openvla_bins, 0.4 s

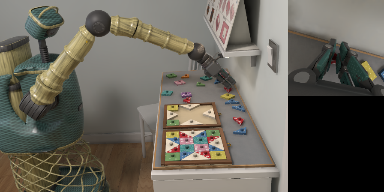R 423 -65 1625, 74 64 20, -8 38 -92, 12. Base. Camera 629, -9 -92 -37

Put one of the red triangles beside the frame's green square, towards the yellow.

118 108 110 131 138 131 0 128 128 128
